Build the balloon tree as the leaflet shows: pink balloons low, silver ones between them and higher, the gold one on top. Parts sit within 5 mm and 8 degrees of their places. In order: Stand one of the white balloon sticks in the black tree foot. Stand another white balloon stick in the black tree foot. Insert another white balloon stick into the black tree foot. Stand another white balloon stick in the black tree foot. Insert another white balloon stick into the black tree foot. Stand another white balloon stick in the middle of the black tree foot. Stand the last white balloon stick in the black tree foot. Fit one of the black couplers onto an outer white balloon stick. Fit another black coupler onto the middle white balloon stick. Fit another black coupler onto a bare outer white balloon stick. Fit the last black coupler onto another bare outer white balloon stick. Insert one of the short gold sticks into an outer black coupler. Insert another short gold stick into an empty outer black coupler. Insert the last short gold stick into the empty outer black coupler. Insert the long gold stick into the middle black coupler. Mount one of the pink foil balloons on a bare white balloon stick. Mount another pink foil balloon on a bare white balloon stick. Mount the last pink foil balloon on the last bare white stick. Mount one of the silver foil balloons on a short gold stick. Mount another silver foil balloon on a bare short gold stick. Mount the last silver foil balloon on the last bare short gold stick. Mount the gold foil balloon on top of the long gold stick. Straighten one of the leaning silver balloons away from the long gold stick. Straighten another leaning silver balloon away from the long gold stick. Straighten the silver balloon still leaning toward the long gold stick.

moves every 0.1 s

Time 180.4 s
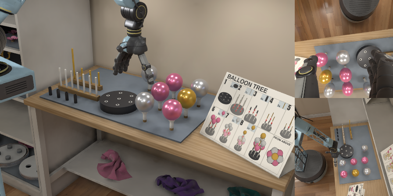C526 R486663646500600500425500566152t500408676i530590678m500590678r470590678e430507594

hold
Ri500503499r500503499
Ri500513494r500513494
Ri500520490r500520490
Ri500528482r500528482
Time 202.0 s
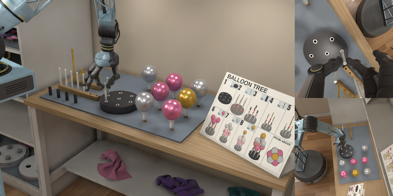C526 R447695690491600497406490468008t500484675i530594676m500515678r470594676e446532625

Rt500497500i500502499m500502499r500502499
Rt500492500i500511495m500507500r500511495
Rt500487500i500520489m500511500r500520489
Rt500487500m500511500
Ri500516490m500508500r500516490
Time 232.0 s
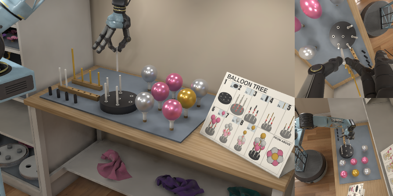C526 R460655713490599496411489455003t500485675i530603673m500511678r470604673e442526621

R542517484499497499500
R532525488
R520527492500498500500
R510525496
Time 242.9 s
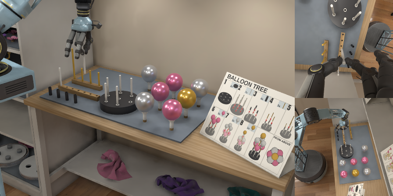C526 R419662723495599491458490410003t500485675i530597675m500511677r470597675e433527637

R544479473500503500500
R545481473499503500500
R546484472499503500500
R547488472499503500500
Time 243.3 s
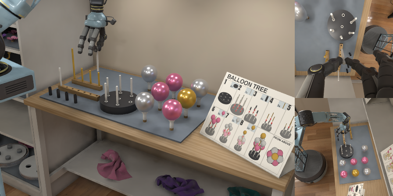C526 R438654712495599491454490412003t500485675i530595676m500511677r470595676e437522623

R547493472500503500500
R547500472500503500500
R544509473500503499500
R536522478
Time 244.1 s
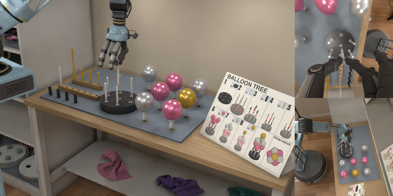C526 R463668698494599491449489415003t500485675i530595676m500511677r470595676e448529614

R500512500
R500506500
hold
hold
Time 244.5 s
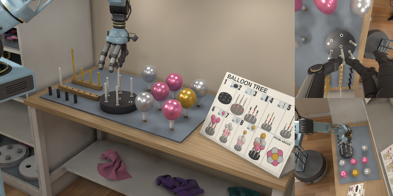C526 R463670698495599491449490415003t500485675i530595676m500511677r470595676e449530615

hold
hold
hold
hold
R500508500
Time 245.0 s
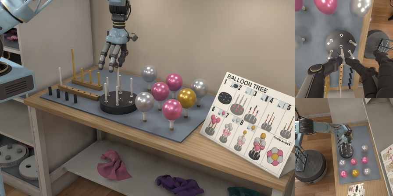C526 R463670698495599491449490415003t500485675i530595676m500511677r470595676e449530615

R500516500
R499524500
R499526500501500499500
R499526499e508514506
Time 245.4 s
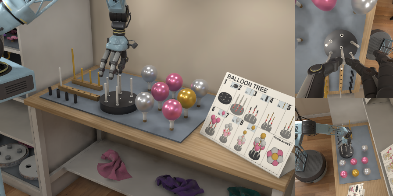C526 R462680698495600492449490415003t500485675i530595676m500511677r470595676e451534618

R500523500
R500517500
R500511501
R500507500
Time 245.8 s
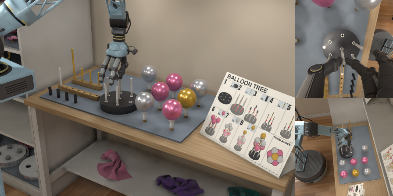C526 R462686698496600492449491415003t500485675i530595676m500511677r470595676e454539620

R500507499
hold
hold
hold
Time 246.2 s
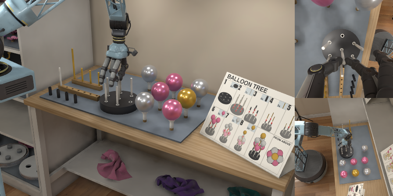C526 R462688698496600492449491415003t500485675i530595676m500511677r470595676e454540620

hold
R500505500
R500510500
R500513500
R500512500
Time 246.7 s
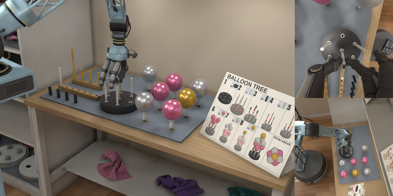C526 R462691698496600492449491415003t500485675i530595676m500511677r470595676e455542622

R500509500
R500507500
hold
hold
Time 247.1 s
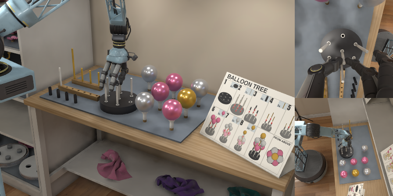C526 R462694698496600492449491415003t500485675i530595676m500511677r470595676e455543623

hold
Rt500515493m500477489
Rt500505498m500492497
Rt500499500m500500501
Rm500501500
Rt500499500
Rt500499500m500500499
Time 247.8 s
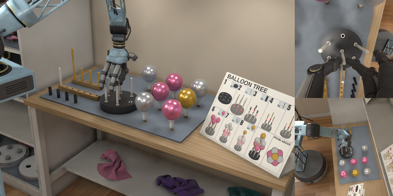C526 R462694698496600492449491415007t500483675i530595676m500514678r470595676e455543623

Rt500497500m500502499
Rt500492500i500510495m500508500r500510495
Rt500487500i500517491m500512500r500519489
Rt500488501i500517490m500512501r500520488
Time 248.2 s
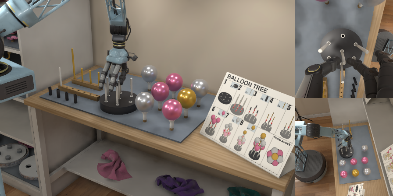C526 R462694698496600492449491415020t500477675i530603672m500520677r470603672e455543623

Rt500492501i500516489r500518488
Ri500514490r500512491
Ri500511492m500502500r500508493
Ri500507495r500505496
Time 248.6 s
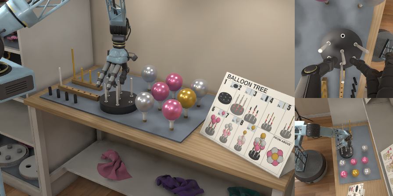C526 R462694698496600492449491415034t500470676i530620661m500528678r470621660e455543623

R500499500
R500492500
R499484500i500501499
R493477504500501500500
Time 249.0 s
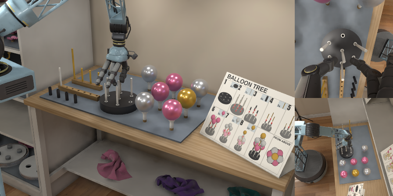C526 R462691698496600492449491415035t500470676i530624657m500528678r470625657e455541622

R484476509
R471479519500502500500
R460485525500503500500
R453490529499503501500
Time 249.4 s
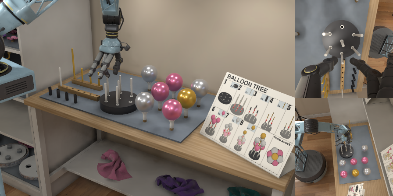C526 R451683705496600492446491416035t500470676i530624657m500528678r470625657e448535625

R452493529499503501500
R453495529
R452496529500502500500
R452498529500503500500
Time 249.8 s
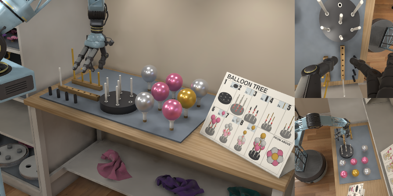C526 R431680716495600491443490418035t500470676i530624657m500528678r470625657e440534637

R452499529
R452501529500502501500
R452501529500503501500
R453502529
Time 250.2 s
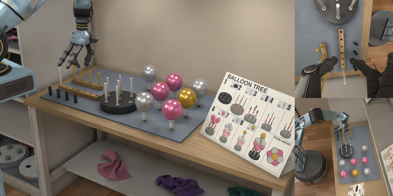C526 R411681728494599491440490421035t500470676i530624657m500528678r470625657e432535649

R452502529501502500500
R453504528501502501500
R455504528500503501500
R460505524500503500500
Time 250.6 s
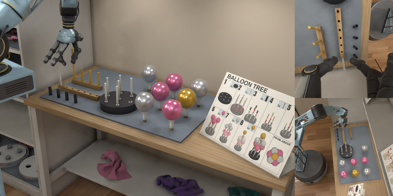C526 R391682739494599491437489423035t500470676i530624657m500528678r470625657e422539660

R465505521501502500500
R473506515501502500500
R482507511
R490508506500501501500
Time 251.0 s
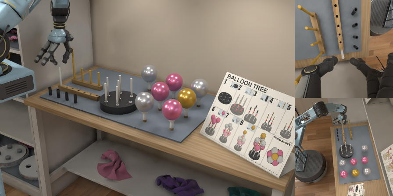C526 R380684746494599492435490425035t500470676i530624657m500528678r470625657e415542668

R497508503
R500505500
Re503502500
hold
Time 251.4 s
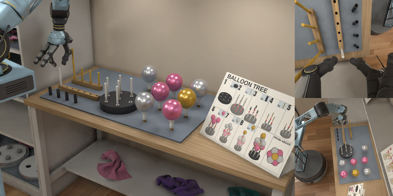C526 R378687747493599492435489425035t500470676i530624657m500528678r470625657e416544669

R501500500
hold
hold
hold
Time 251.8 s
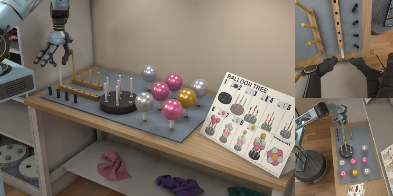C526 R378687747493599492435489425035t500470676i530624657m500528678r470625657e416544669

R500507500t500504500m500497500
R500514500t500505500m500495500
R500519500t500505500
R500519500t500505500m500495500
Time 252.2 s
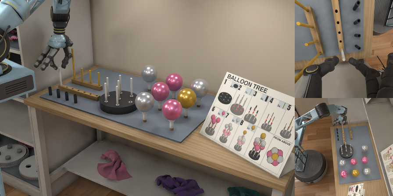C526 R378693747493599492435489425027t500474676i530624657m500524678r470625657e416547671

R500514499t500505500m500495500
R500509499t500505500m500495500
Rt500505500m500495500
R500501500t500505500m500495500
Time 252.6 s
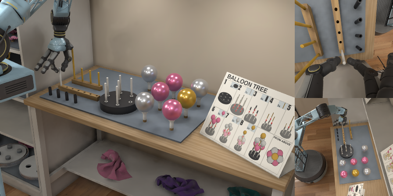C526 R378696747493599492435489425016t500479676i530624657m500519678r470625657e416550673

Rt500505500m500495500
Rt500505500m500495500
Rt500505500m500495500
Rt500505500m500495500
Rt500504498i500499501m500494497
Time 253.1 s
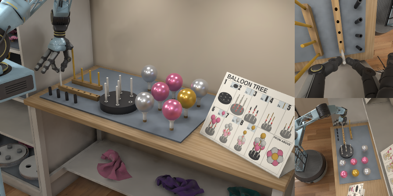C526 R378696747493599492435489425007t500484676i530624657m500514679r470625657e416550673

Rt500511495i500495505m500482491r500497503
R500499499t500519491i500493506m500471484r500493506
R500492499t500520490i500493506m500469483r500491508
R500483500t500521490i500491507r500492507
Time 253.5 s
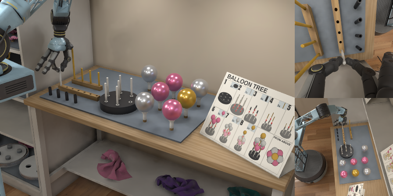C526 R378695747493599492435489425003t500486675i530617664m500513677r470619662e416549672

R501476500t500520490i500493505r500492506
R503472499500501500500i500494504m500469483r500492505
R511472493500505500500r500494504
R521472487500508500500r500493504
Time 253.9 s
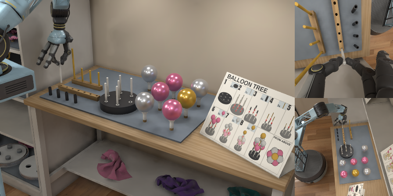C526 R379686746493599492434489426003t500486675i530606671m500513677r470610669e416542667

R532473480500510500500i500503498r500492505
R539473476500511500500
R543474474499511500500r500494503
R545476473499511500500
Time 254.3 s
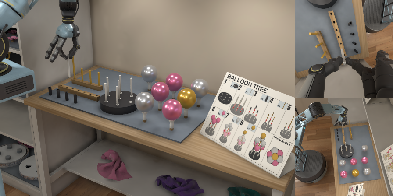C526 R393674738492600494423490436003t500486675i530605672m500513677r470602673e422531654

R545478472499510500500
R545479472500510500500r500497501
R545479472500510500500
R546481472500510500500r500496501
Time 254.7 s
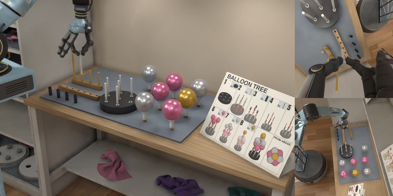C526 R414664726491600495414490450003t500486675i530605672m500513677r470597675e427523639

R546482472499510500500
R546483472499510500500
R547485472499511500500
R547487471500511500500
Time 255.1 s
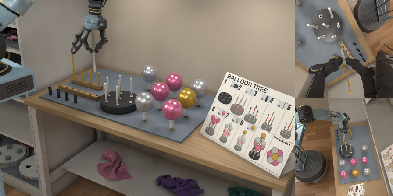C526 R434657715490599496407490464003t500486675i530605672m500513677r470595676e431518626

R548489470500511500500
R548491470500510500500
R548493470499511500500
R548497470499511500500
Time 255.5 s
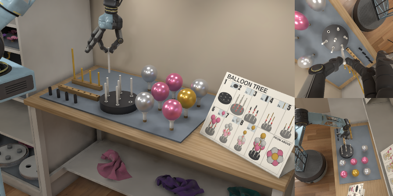C526 R451653705490599498403489476003t500486675i530605672m500513677r470595676e435516615

R548503471500512500500
R546511472500512500500
R539521476500511500500
R529527482500509499500
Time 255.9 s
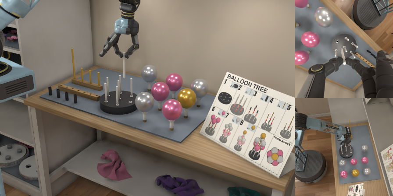C526 R473657692489599500401489495003t500486675i530605672m500513677r470595676e441519609

R517530489500506499500
R508527494500504499500
R503521498
R500513500
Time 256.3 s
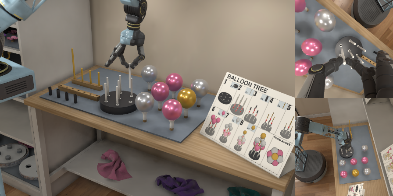C526 R478668689489599500401489502003t500486675i530606672m500513677r470595676e446524610

R499506500
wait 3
R500500500
hold
hold
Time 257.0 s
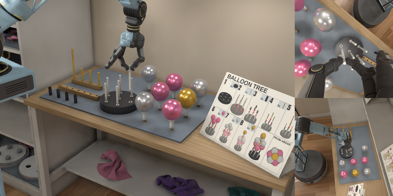C526 R478670689490599501401490502003t500486675i530606672m500513677r470595676e446525611

R500508500
R501516500
R501524501499500500500
R500527501
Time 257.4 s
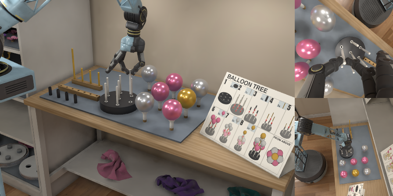C526 R478677689489599500401489502003t500486675i530606672m500513677r470595676e448528613

R499526500
R500523500
R500516500
R500511500
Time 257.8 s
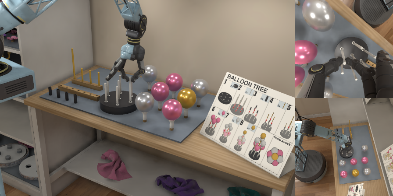C526 R478686689490599499401490502003t500486675i530606672m500513677r470595676e452534616

R500508500
R500507500
hold
hold
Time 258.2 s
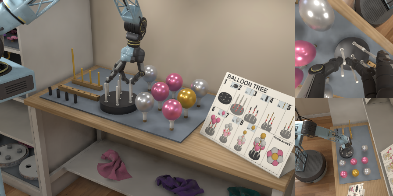C526 R478688689490599500401490502003t500486675i530606672m500513677r470595676e452535617

hold
hold
R500505500
R500510500
R500513500
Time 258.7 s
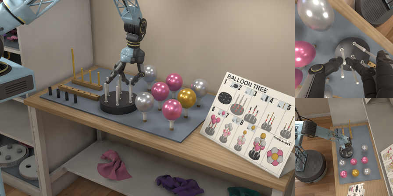C526 R478690689490599500401490502003t500486675i530606672m500513677r470595676e453536617

R500513500
R500510500
R500506500
hold
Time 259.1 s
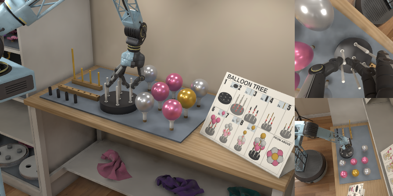C526 R478694689490599500401490502003t500486675i530606672m500513677r470595676e454539619

hold
Rt500510496i500501499m500483493
Rt500499500i500501500m500499500
Rm500501500
Ri500502499
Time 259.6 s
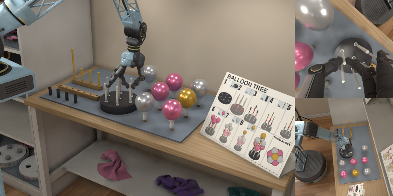C526 R478694689490599500401490502006t500485675i530605672m500514678r470595676e454539619

Rt500499500
Rm500500499r500502499
Rt500495500i500502499m500504500r500504498
R500500500t500489500i500510493m500510500r500516492
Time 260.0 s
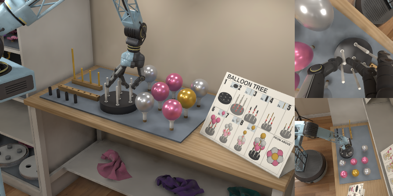C526 R478694689490599500401490502009t500483675i530607671m500516677r470596675e454539619

Rt500486500i500509494m500513500r500520489
Rt500487500i500513490m500513500r500516490
Rt500490500i500510492r500514489
Ri500507494r500511492
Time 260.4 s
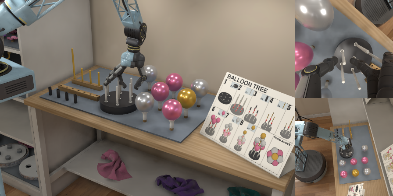C526 R478694689490599500401490502037t500469676i530619662m500530678r470616664e454539619

Ri500505495r500508494
Rr500504497
Ri500505496r500501499
Rr500501499
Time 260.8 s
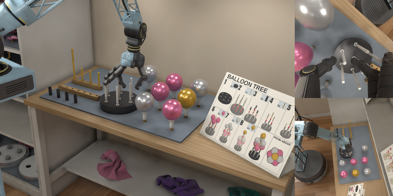C526 R478694689490599500401490502042t500466676i530620661m500531678r470624658e454539619

R500496500i500505496
R500488500
R497477500
R493466502500499500500
